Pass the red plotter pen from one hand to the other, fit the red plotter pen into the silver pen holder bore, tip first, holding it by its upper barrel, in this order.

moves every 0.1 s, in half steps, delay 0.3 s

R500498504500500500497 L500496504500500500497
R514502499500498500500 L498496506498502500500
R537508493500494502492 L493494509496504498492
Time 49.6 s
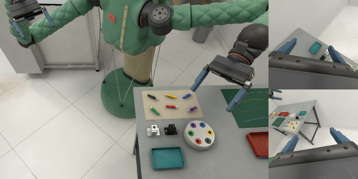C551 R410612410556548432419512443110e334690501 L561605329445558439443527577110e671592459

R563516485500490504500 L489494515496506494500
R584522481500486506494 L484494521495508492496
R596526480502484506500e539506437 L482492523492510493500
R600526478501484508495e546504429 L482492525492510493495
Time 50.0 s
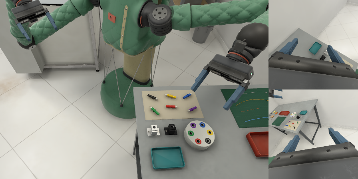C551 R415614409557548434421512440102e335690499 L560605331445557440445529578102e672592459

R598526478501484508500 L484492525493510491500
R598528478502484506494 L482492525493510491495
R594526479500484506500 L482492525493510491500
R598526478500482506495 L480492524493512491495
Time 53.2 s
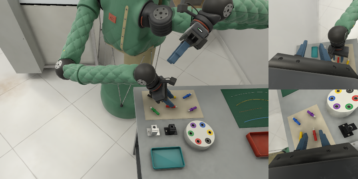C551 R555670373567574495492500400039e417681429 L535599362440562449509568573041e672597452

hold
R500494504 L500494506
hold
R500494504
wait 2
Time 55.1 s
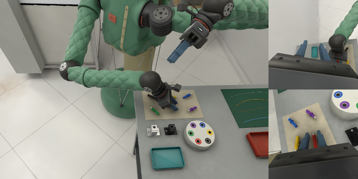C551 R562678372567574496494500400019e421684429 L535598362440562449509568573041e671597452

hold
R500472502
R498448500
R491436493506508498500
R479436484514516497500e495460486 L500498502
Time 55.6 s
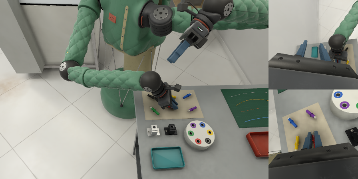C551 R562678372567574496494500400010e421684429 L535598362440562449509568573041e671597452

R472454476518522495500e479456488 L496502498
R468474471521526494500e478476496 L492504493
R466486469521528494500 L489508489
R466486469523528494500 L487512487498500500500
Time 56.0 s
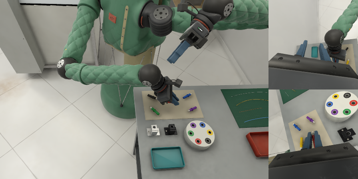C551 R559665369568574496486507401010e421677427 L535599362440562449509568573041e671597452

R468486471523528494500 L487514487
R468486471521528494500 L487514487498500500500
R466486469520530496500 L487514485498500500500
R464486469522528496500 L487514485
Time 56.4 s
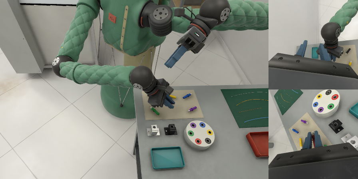C551 R551662362570571494467524409010e416674427 L532602359440562449509568572041e671597449

R466484469523528494500 L487514485498502500500
R468486469521528494500 L487514485
R466486469521528494500 L487512485498500500500
R464486469523528494500e500504502 L487512485496500500500
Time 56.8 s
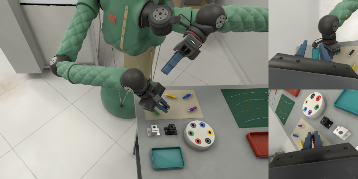C551 R544660355571570490450540423010e412673427 L530605355440561449509569572041e670597444

R466486471523528494500e502504500 L487512485
R466486471523530494500 L487514485
R466486469520528496500 L487514485498500500500
R466486469520528496500 L487514485
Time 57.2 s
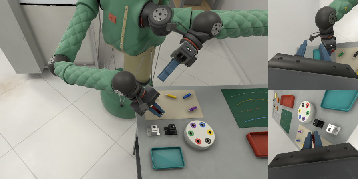C551 R537658347572568487438555444010e410674428 L527609351440560448510570570041e668598440

R466486469521528494500 L487514487498500500500
R464484469523530494500 L487514485
R464484469523528494500 L487512485498500500500
R464486469523528494500 L487512485
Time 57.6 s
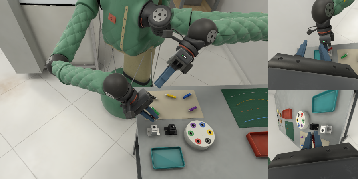C551 R530656340571568483431565468010e408673428 L524613347440560447510571570041e667599435

R466488469521528494500e506494496 L487514485498500500500
R464486469520530496500e508492495 L487514485
R466486471522528496500 L487514485498500500500
R466486471523528494500 L487514485
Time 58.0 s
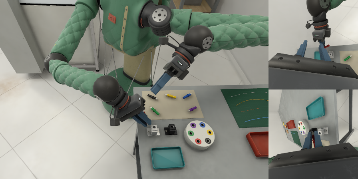C551 R522653333571568479430571494010e406671428 L522617343440560447510572569041e665601430

R464486469523530494500 L487514485496502500500
R462486469521530494500 L487514485
R464486469521528494500 L487512485
R464486469523528494500 L485512485
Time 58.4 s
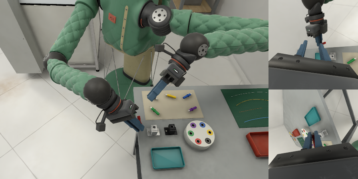C551 R515651326569568476435573521010e406668428 L519621339440559446510572568041e664603425

R466486469523528494500 L487512485498500500500
R466486471520528496500 L487514485
R472486478516524495500 L485514485498500500500
R477488482514518497500 L485512487
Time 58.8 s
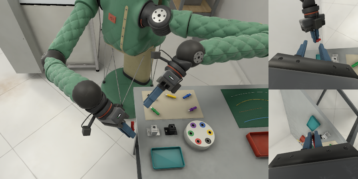C551 R507649318567570473446570547010e405665427 L516624335439559446511573567041e662606420

R483492489510512497500 L485512487498500500500
R491494493506508498500 L485512487
L483512487
R500496502 L483512487
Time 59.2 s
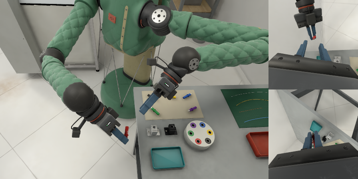C551 R501647313564571472457564563010e404661426 L513628331439558446511574567041e660610415

L483514487
L483512489
L485510491
L489506493
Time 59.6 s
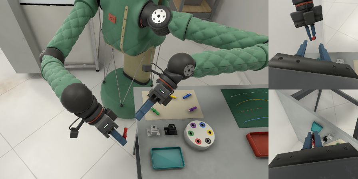C551 R500647312564571471458564565010e404660426 L510631327439558445511574566041e657614409

L492502497
L494500500
hold
hold
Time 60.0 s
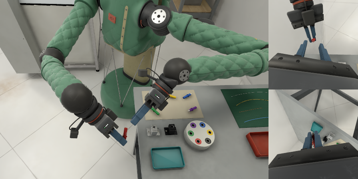C551 R500647312564571471458564565010e404660426 L507634325439558446511574566041e655619405

hold
L488508495498496500490
L475520486496494498486
L470524480
R498496502 L474522480
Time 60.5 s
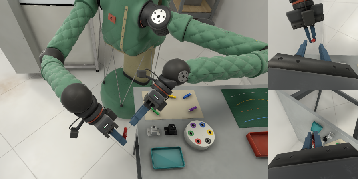C551 R500647312564571471458564565010e404660426 L506635324439558445511574566041e654620404

L483514487
R500494506 L490504495
L496498502
hold
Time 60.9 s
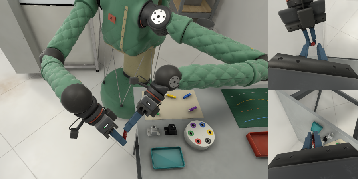C551 R500647312564571471458564565010e404660426 L501640320441558443510575566027e649628396

R500498502
L500496502500498500473
R500496502
hold
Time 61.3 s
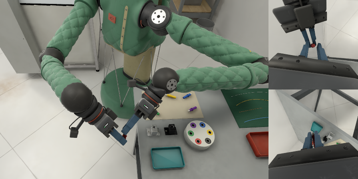C551 R500647312564571471458564565010e404660426 L500641319441558443510575565027e648630395

hold
hold
hold
R500496504500500500520
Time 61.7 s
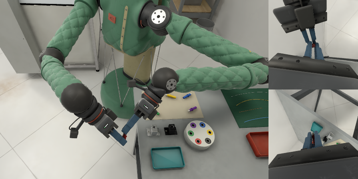C551 R500647312564571471458564565010e404660426 L500641319442558443510575566010e648630395

hold
hold
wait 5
R492490505500500500504
R481476511
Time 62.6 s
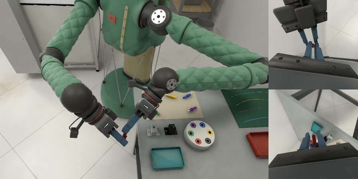C551 R500647312564571471458564565030e404660426 L500641319442558443510575566010e648630395

R467460517500500500505e490490501
R456446523e484486503 L498496504
R448438526 L502498506502496500500
R448436528 L505500508506490504500
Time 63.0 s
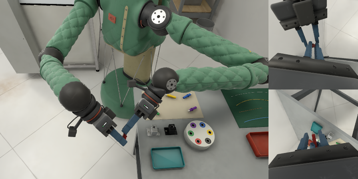C551 R498645313564571471458564565034e403659426 L500641319442558443510575566010e648630395

R452444524 L511502513509482507500
R464454519 L517504519513474509500
R479472512 L518506522517468511500
R491486507 L518506522519468512500
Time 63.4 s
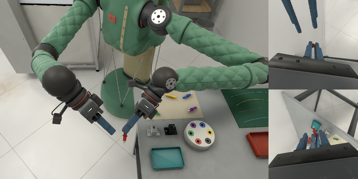C551 R488633318564571471458564565039e395655428 L500641320443558442506574567010e648630395

L518508522517468511500
L518508524517468511500
L518506524517468511500
L518506524519466512500
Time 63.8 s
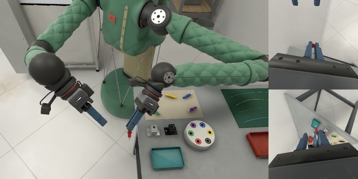C551 R483627320564571471458563565039e392652429 L504643323451561438485565575010e649628397

L518506524519466514500
L518506524517468511500
L518508524517468511500
L518508526517468511500
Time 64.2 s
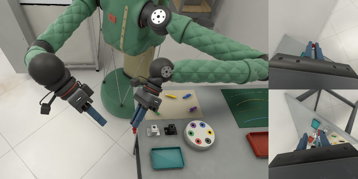C551 R483627320564571471458563565039e392652429 L508646328461566436461552576010e649628397

L518508526517468511500
L518506526519468512500
L518506526519468512500
L518506524517468511500
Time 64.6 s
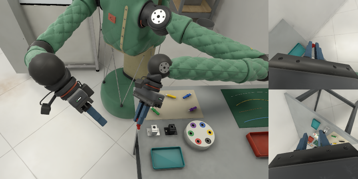C551 R483627320564571471458563565039e392652429 L512648332470571436439537570010e649627397

L516508525517468511500
L516508525517468511500
L518508526519468512500
L518508527519468512500
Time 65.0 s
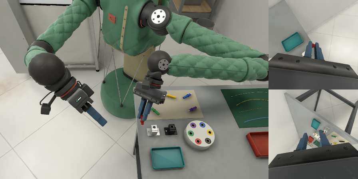C551 R483627320564571471458563565039e392652429 L516650337479577440421522557010e649627397

L514506525515470511500
L511504519511476509500
L509502513510484505500
L505498508506492502500
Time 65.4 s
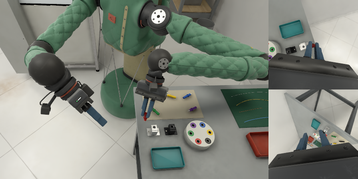C551 R483627320564571471458563565039e392652429 L520653342485584447408508538010e650627397

hold
L500496504
hold
hold
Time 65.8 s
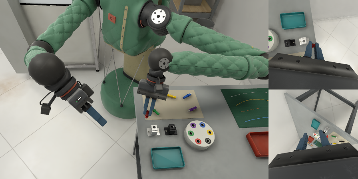C551 R483627320564571471458563565039e392652429 L522654345488587451403501526010e650626398

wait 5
L511502493506498500500
L524508480512498499500
L534514471518500497500
L536516471518500495500
L530520480514500497500
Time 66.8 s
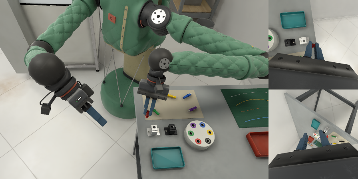C551 R483627320564571471458563565039e392652429 L523655344488587453403500526010e651625399

L517524491508500499500
L506518500502500498500
L502510504
hold
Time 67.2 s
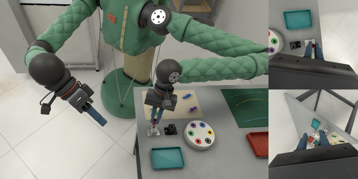C551 R483627320564571471458563565039e392652429 L530659338490593464403499525010e653621402

hold
hold
L500498502
L500502502500502500500
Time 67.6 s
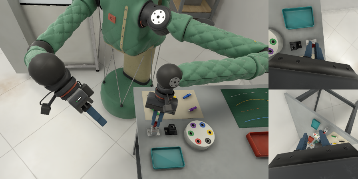C551 R483627320564571471458563565039e392653429 L531662338490593465403499525010e653620403

L500504504
L501504508
L501504508
L500504506
L500506504
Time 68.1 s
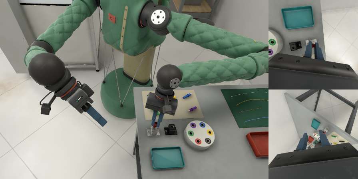C551 R483627320564571471458563565039e392652429 L531664338490593466404499526010e653620403

L498506502
L498506502498500500500e497518492
L500498502492500501500
L500494504488500503500
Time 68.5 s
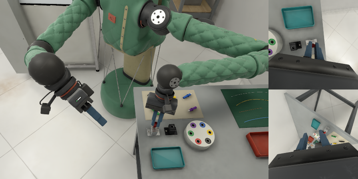C551 R483627320564571471458563565039e392652429 L531664338490593465403500526010e654619404

L500494506486500505500
L500496506486500505500
L499496508486500503500
L500500506490500501500
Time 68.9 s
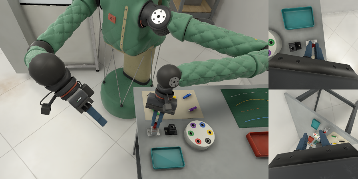C551 R483627320564571471458563565039e392652429 L531665338489591459403500526010e655619405

L500502504
L500508504
L500512504
L500508504
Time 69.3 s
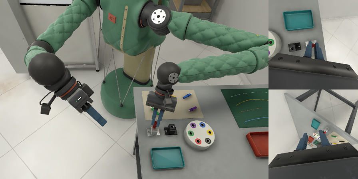C551 R483627320564571471458563565039e392652429 L531665339487586451403501526010e657615409

L500506504
R498496504 L500504504
hold
hold
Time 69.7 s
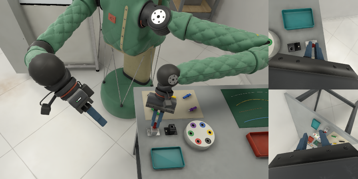C551 R483627320564571471458563565039e392653429 L531667339487587452403500526010e657615409

hold
L500498504
L500502504
L500502504
hold
L500502504502500500500
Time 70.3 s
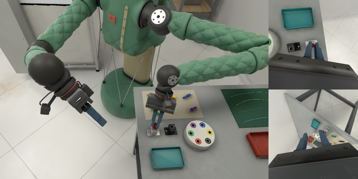C551 R483627320564571471458563565039e392653429 L531668339487586451403500526010e657615409

hold
hold
L500496502500500500500
hold
hold
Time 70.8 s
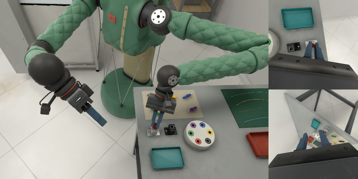C551 R483627320564571471458563565039e392653429 L532668339487586451403500526010e657614409

hold
L500496502498500500520
hold
L500496502500500500500
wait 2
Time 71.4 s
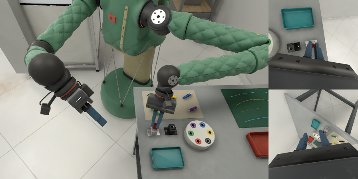C551 R483627320564571471458563565039e392653429 L532668339487586451403500526010e657614409

hold
L499490508500500500505
L503474518502500500500
L506452527502500500505
L507428533
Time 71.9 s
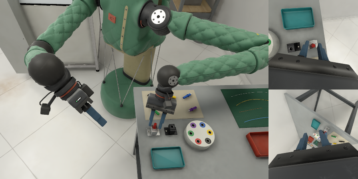C551 R483627320564571471458563565039e392653429 L532668339487586451403500526030e657614409

L507412535
L507404533
L506412529
L504430522
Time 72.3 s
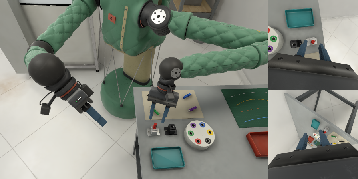C551 R483627320564571471458563565039e392653429 L533659344486587452403499526040e659611413

L503454514
L501474508
hold
hold
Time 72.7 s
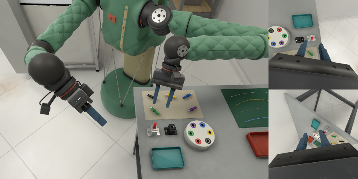C551 R483627320564571471458563565039e392653429 L534642350486587452403499526040e660610415

L500498502
hold
hold
hold
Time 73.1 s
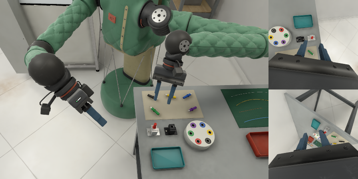C551 R483627320564571471458563565039e392653429 L534639350486587452403499526040e660610415

hold
hold
hold
hold
